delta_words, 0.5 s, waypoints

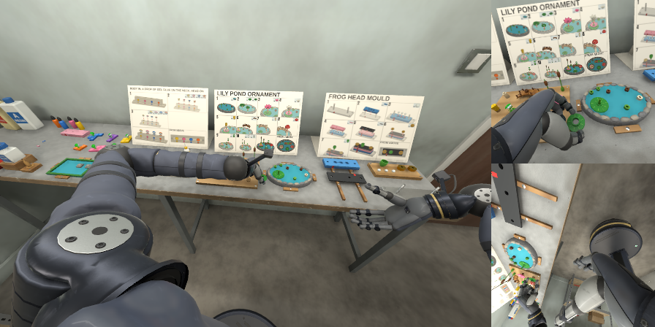R 341 418 296, -92 4 39, 0 99 -11, 96, tips 15 -12 123, 21 106 124, 4 106 125, -13 107 122, -28 104 102. L 64 492 467, 49 87 7, 14 0 -99, 21, tips 15 -21 124, 15 -71 126, 7 -44 67, -10 -41 59, -22 -40 54. Base. Head 35 42. Camera 547, 0 67 74, 100 0 0

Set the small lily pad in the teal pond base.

R up 1t500500500 L right 40 cw 21 close 15t500494499i501506499m500500500r500500500l501500501 B500500500
